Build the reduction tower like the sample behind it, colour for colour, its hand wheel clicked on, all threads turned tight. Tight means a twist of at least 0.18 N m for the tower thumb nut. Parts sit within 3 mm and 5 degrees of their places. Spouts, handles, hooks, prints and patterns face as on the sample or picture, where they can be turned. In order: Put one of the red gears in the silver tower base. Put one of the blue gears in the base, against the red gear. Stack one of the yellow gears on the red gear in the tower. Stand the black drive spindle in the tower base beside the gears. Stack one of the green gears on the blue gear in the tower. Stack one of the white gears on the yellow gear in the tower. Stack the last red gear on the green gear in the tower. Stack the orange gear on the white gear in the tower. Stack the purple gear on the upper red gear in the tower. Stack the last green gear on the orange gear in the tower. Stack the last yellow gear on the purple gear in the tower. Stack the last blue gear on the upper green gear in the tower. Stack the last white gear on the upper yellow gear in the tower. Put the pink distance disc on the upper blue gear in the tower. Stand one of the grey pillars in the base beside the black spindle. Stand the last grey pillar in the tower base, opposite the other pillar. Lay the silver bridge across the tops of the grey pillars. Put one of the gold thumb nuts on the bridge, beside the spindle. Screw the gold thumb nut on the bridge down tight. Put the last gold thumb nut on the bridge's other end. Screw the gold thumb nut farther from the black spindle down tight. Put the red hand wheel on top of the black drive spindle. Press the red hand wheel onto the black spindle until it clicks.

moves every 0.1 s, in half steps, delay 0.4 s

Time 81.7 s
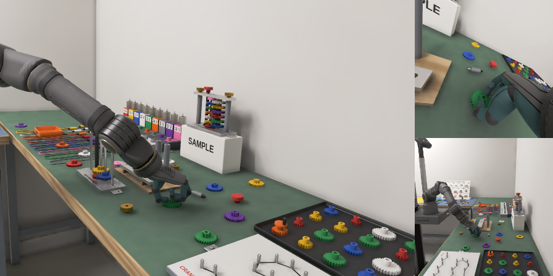C513 R484581440501597526599495514006t515526590i515551591m506537557e388508439

R480416526500494500500t500502499m500500502
R471430539499490502500
R452436554499488502500
R430434565500484500500
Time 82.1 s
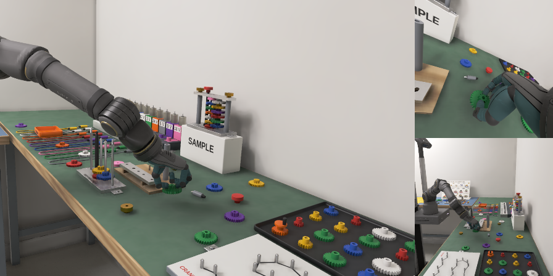C513 R484571441502597525599495515006t515525590i515551592m505537555e385503440

R403436573500482500500
R384444575500478500500
R373460569501478503500i501497499
R374476560501478503500t501503499i501496498m500500499
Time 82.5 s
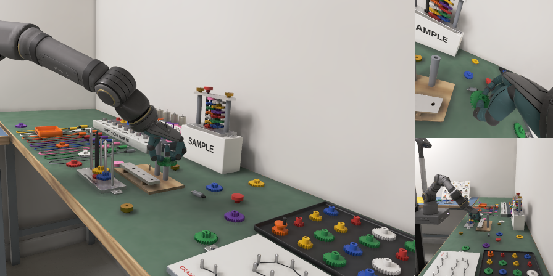C513 R479557447500597525598495520006t514525590i515551592m505537556e380494443

R387490547501482503500
R406500537499484502500t501504498m500500498
R433512524499488502500
R457524514499490502500t500505498i500495498m500501498
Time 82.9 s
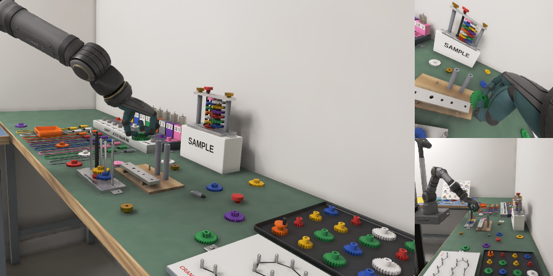C513 R460547460498597525595494531006t514525590i515551592m505537557e363479446

R478526507t500504499i500496499
R490522502502494501500t500503499i500497499
R497516501t500502499m500499502
hold
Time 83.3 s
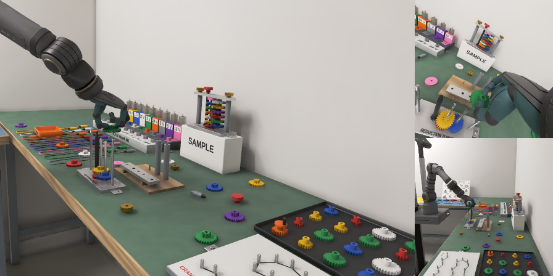C513 R442546467495597525591495540006t515526590i515551592m506537555e350472445

Rm500499503
hold
hold
hold
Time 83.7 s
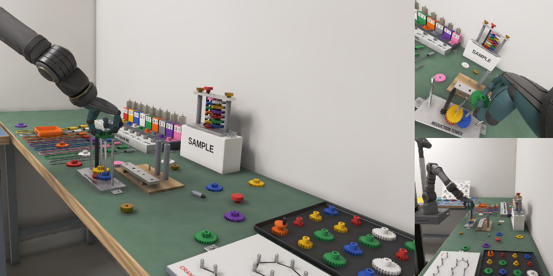C513 R438550468494597525590495544006t515525590i515551592m505538554e349472445

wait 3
R503502499
R504504497
R504508497
R504510497
R501512498
R500510500
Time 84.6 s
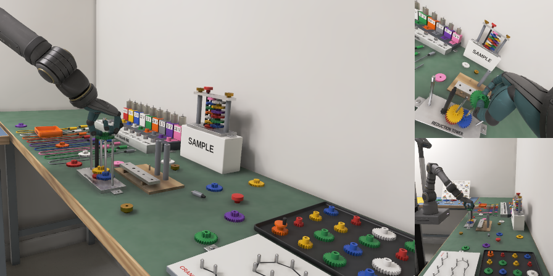C513 R439551468493597525590495544006t515525590i515551592m505537557e350472445

R500510500
R502510501
hold
hold
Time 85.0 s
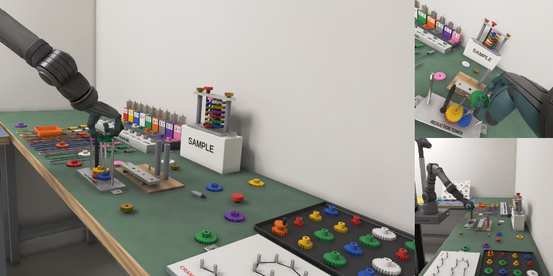C513 R439552467493597525590495544006t515525590i515551592m505537557e351472445

hold
R500508500
R500518500
R500536500
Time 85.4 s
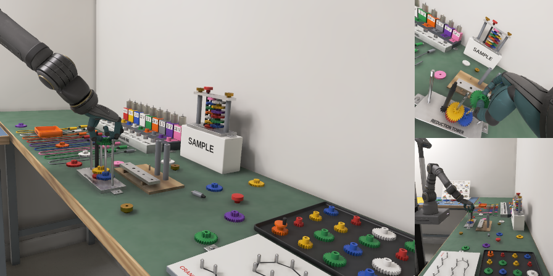C513 R439554467493597525590495544006t515525590i515551592m505537557e352473445

R500550500
R500562500e532516508
R503564499
R502556501
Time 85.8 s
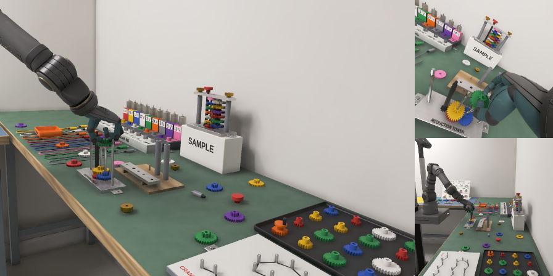C513 R439555467494597525590495544006t515525590i515551592m505537557e352473445

R500544500
R500532500
R501524498
R500514500
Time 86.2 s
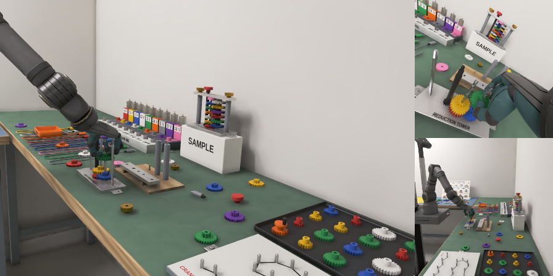C513 R439565467493597525590495544006t515525590i515551592m505537557e357475446

R500506500
hold
hold
Rt500501500i500499499
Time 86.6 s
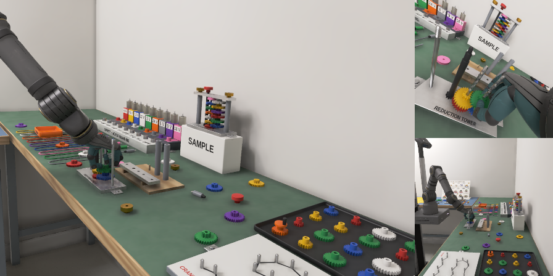C513 R439572467493597525590495544006t515525590i515551592m505537557e361478446

R502498501t500500501i500499500
R502496501t500499500i500501500
R502494501t500498500i500502500
R500482500t500497500i500503500
R500466500t500497500i500503500
R500432500t499497500i499505500m500500502
R502402501t499499500m500500504
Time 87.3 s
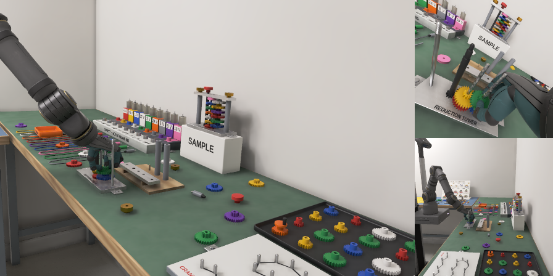C513 R439573467493597525590495544007t515525591i515551592m505537557e361478446

R498378504m500500504
R495374506t500499500i500502499m500500503
R483398516499494502500
R471432530499488502500m500500501
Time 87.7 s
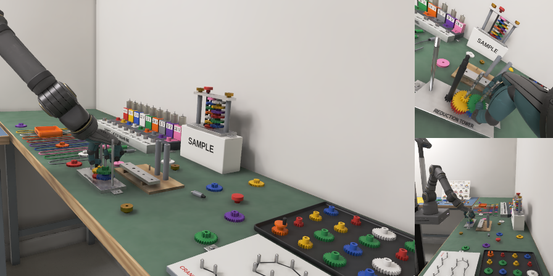C513 R439567467493597525590495544012t515521590i515555592m505537557e358476446

R453474552499476502500
R436506575499468502500
R425532596497460501500
R424548611497456501500
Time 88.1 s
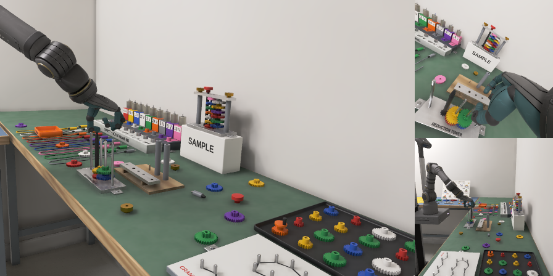C513 R438546468493597525589495545015t514520590i514559591m505536562e347471445

R428560620496452503500
R435568624496450503500
R444574624496448500500
R453578624496446500500
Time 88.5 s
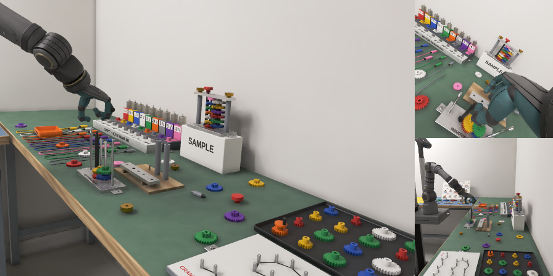C513 R427544480489597522580496560015t514520590i514559591m505536562e342470445

R462580620498446499500
R469578610498450499500
R479564588498460499500
R486548565498472499500
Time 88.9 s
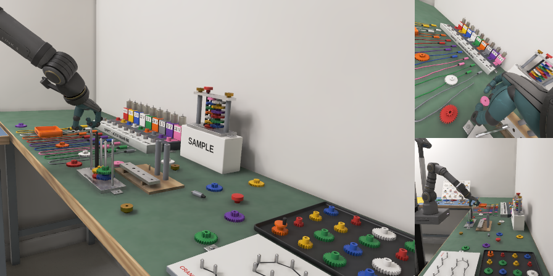C513 R415556502482597515558498581015t514520590i514559591m505536562e347472450

R493530539500482500500
R495516522500490500500
R499506511
R500502504500498500500
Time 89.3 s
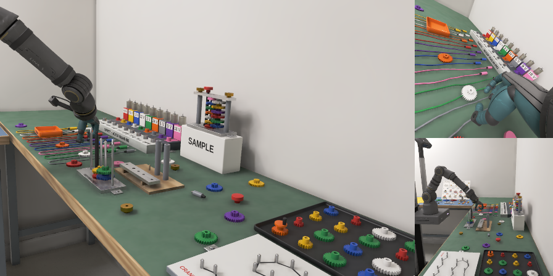C513 R408570522479598506530500595015t514520590i514559591m505536562e359479460

hold
hold
hold
hold
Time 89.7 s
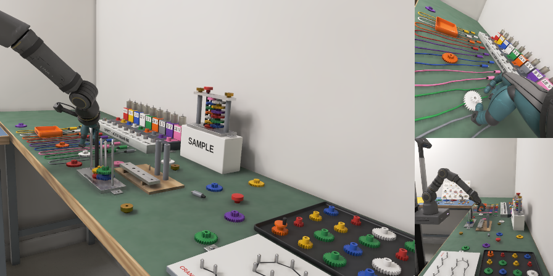C513 R407574528479598504522501598015t514520590i514559591m505536562e362483464

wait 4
R501500498
hold
hold
R498504504500490500500
R495512506503480499500
R490520511503470499500
R490528511502468501500t500503500i500498500
R493530510500476500500t500505500i500496500
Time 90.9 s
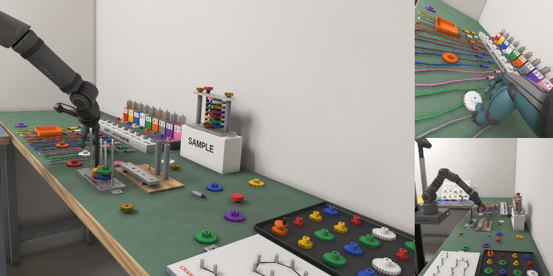C513 R407575528479598504521501598015t514520590i514559591m505536562e363483464

R495528504i500496500
R498518499i501496501
R501508498i501496501
Rt500501500i500495500
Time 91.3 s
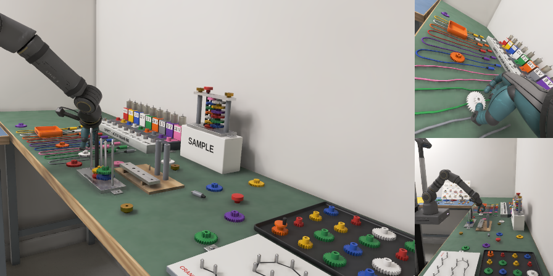C513 R406578529478598502506500600015t514520590i514559591m505536562e366486465

Rt500502500i500495500
Rt500499500i500499500
Rt500501499i500498498m500500499
Rt501503499i501497498m500500497
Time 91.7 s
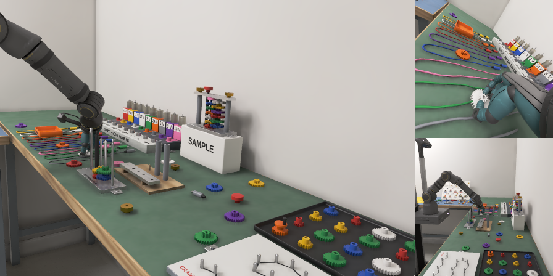C513 R405581530479598500501500600008t514525590i515553592m505536562e368488466

hold
Rt501504499i501496499m500500497
R500500500t500504499m500500497
R500492500i500495499
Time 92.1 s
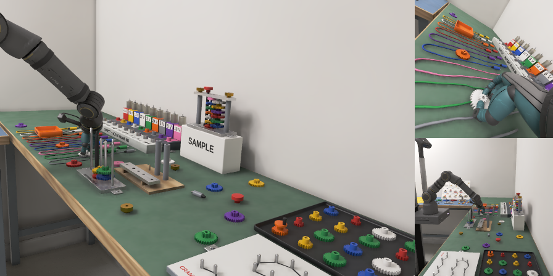C513 R405581530479598500501500600007t514525590i515551591m505536562e368489466

R500480500
R501458498m500500497
R501436498t500502499i500497498
R505416491i500498499m500501499
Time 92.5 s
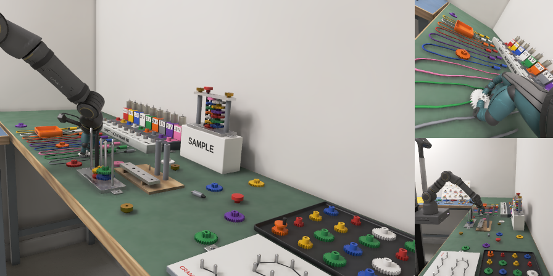C513 R405581530479598500501500600006t515526590i516551591m506537557e368489466

R509408482500504500500
R518416466500510500500t500501500m500500502
R526432450500514500500
R534440430499518502500
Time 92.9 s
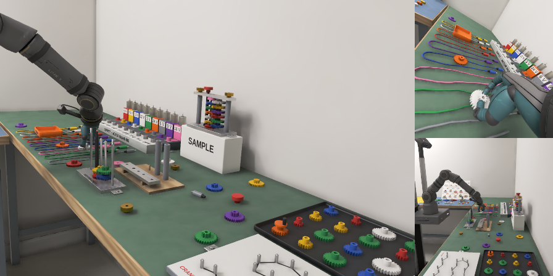C513 R405573529479598500501500600006t514525590i515551592m506537555e366486465

R545442413499522502500
R555440395499526502500
R562442381500528500500
R565448372500528500500
